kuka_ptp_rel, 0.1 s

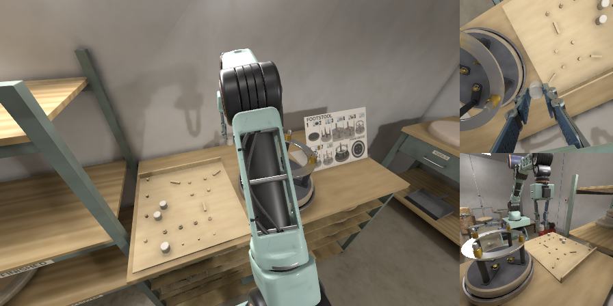R joints 1 36 -15 64 9 81 -2, 611 -94 278, 0 1 -100, 21 98 1, 28. Torso joints 351. Base. Camera 2 108 681, 75 -25 -61, -31 -95 0

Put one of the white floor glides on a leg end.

PTP_REL {A1 2.30, A2 0.48, A3 -0.17, A4 -2.06, A5 0.16, A6 1.59, A7 -2.12}
GRIP(0.0)
